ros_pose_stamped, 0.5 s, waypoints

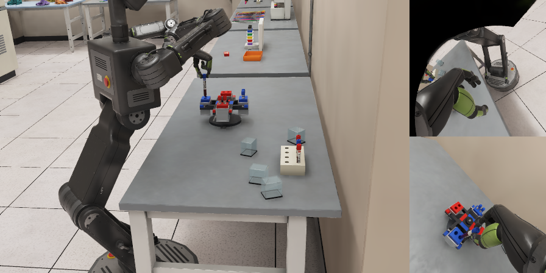R 419 62 1071, 2 -2 -100, 90 -44 3, 3, tips 16 34 124, 16 59 126, 6 45 63, -10 43 56, -22 42 51. L 386 360 1044, 0 0 -100, 67 74 0, 55, tips 15 -12 124, 24 -81 125, 6 -82 126, -10 -40 66, -22 -39 59. Base. Camera -639 -1641 1606, 48 79 -38, 84 -54 -5
right_pose: {position: {x: 0.4193, y: 0.0624, z: 1.0713}, orientation: {x: 0.850, y: 0.527, z: 0.005, w: 0.015}}
right_gripper: {position: 0.0034}
right_thumb: {thumb_x: 0.0157, thumb_y: 0.0337, thumb_z: 0.1241}
right_index: {index_x: 0.0164, index_y: 0.0591, index_z: 0.1256}
right_middle: {middle_x: 0.0065, middle_y: 0.0450, middle_z: 0.0626}
right_ring: {ring_x: -0.0100, ring_y: 0.0431, ring_z: 0.0555}
right_little: {little_x: -0.0218, little_y: 0.0416, little_z: 0.0509}
left_pose: {position: {x: 0.3862, y: 0.3604, z: 1.0441}, orientation: {x: 0.360, y: 0.933, z: -0.002, w: 0.001}}
left_gripper: {position: 0.0549}
left_thumb: {thumb_x: 0.0152, thumb_y: -0.0117, thumb_z: 0.1244}
left_index: {index_x: 0.0239, index_y: -0.0814, index_z: 0.1254}
left_middle: {middle_x: 0.0059, middle_y: -0.0818, middle_z: 0.1257}
left_ring: {ring_x: -0.0100, ring_y: -0.0401, ring_z: 0.0660}
left_little: {little_x: -0.0217, little_y: -0.0393, little_z: 0.0593}
base: {forward: 0.0000, left: 0.0000, turn_left: 0.000}

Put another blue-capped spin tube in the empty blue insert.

right_pose: {position: {x: 0.4193, y: 0.0624, z: 1.0463}, orientation: {x: 0.850, y: 0.527, z: 0.006, w: 0.017}}
right_gripper: {position: 0.0000}
right_thumb: {thumb_x: 0.0166, thumb_y: 0.0464, thumb_z: 0.1201}
right_index: {index_x: 0.0181, index_y: 0.0466, index_z: 0.1214}
right_middle: {middle_x: 0.0065, middle_y: 0.0450, middle_z: 0.0625}
right_ring: {ring_x: -0.0103, ring_y: 0.0426, ring_z: 0.0557}
right_little: {little_x: -0.0212, little_y: 0.0409, little_z: 0.0511}
left_pose: {position: {x: 0.3866, y: 0.3598, z: 1.0445}, orientation: {x: 0.360, y: 0.933, z: -0.001, w: 0.001}}
left_gripper: {position: 0.0560}
left_thumb: {thumb_x: 0.0145, thumb_y: -0.0110, thumb_z: 0.1244}
left_index: {index_x: 0.0239, index_y: -0.0820, index_z: 0.1254}
left_middle: {middle_x: 0.0059, middle_y: -0.0823, middle_z: 0.1258}
left_ring: {ring_x: -0.0101, ring_y: -0.0401, ring_z: 0.0659}
left_little: {little_x: -0.0210, little_y: -0.0395, little_z: 0.0581}
base: {forward: -0.0002, left: 0.0001, turn_left: 0.000}
